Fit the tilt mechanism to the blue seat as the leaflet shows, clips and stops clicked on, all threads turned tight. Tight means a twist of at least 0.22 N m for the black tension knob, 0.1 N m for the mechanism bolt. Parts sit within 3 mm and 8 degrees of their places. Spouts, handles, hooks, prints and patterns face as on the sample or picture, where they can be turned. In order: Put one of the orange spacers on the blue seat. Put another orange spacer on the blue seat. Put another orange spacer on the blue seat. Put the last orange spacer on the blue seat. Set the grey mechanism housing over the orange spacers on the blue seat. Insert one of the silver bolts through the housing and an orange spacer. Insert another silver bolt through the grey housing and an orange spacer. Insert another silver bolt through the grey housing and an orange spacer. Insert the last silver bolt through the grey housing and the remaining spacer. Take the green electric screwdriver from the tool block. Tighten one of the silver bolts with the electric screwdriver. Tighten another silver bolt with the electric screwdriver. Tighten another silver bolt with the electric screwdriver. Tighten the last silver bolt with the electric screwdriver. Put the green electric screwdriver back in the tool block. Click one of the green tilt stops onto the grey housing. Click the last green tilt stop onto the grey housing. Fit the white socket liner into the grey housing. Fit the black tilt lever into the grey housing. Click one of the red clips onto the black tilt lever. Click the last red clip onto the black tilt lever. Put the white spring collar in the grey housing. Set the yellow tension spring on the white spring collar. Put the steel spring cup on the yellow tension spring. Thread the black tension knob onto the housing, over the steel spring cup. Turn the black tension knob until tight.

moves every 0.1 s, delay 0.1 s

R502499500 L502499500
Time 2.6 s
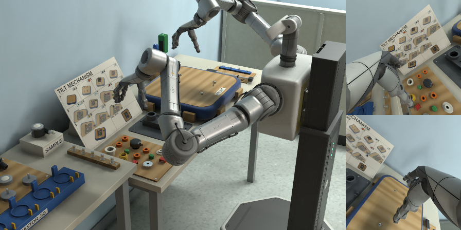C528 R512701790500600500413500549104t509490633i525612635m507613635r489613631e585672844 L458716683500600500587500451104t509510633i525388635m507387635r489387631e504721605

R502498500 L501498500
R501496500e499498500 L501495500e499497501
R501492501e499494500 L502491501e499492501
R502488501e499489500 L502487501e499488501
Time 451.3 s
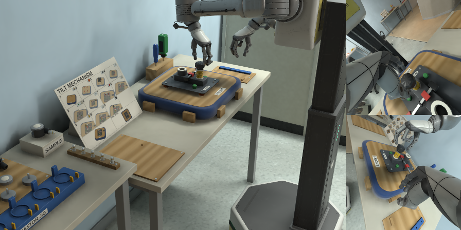C528 R585732849500600499402500480026t515529634i526572636m507572635r489543571e689664888 L530723812500600500436500577060t512487633i526411635m507412635r489457571e513643754

L501481496500494500500
L502478493500490500500e491485488
L502476488500486500500
L503475484500483499500
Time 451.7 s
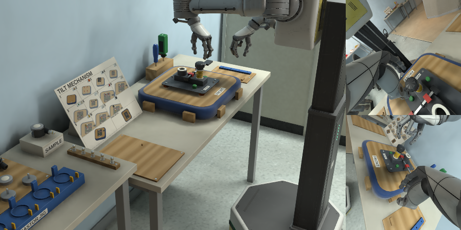C528 R585732850500600499402500480026t515529634i526572636m507572635r489543571e689664888 L530715811499600500430500572060t512487633i526411635m507412635r489457571e510638750

L504477479500482499500
L505480476500482499500
L505483474500482499500
L506486473500482499500e487488462
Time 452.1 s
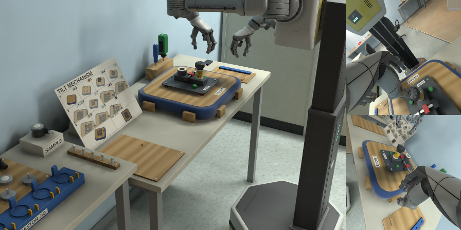C528 R585732849500600499402500480026t515529634i526572636m507572635r489543571e689664888 L532706803499600500414500552060t512487633i526411635m507412635r489457571e503633737

L506488474500484500500
L505490476500487499500
L504492481500492499500
L503494486500496499500
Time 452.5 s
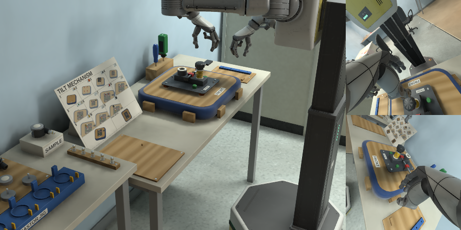C528 R585732849500600499402500480026t515529634i526572636m507572635r489543571e689664888 L534701793499600500405499530060t512487633i526411635m507412635r489457571e499628722

L502497492
L501499496
hold
hold
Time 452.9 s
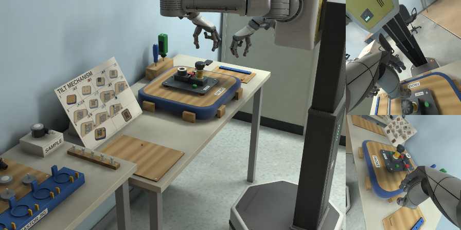C528 R585732849500600499402500480026t515529634i526572636m507572635r489543571e689664888 L535699789500600500404500527060t512487633i526411635m507412635r489457571e498627717

hold
hold
hold
hold
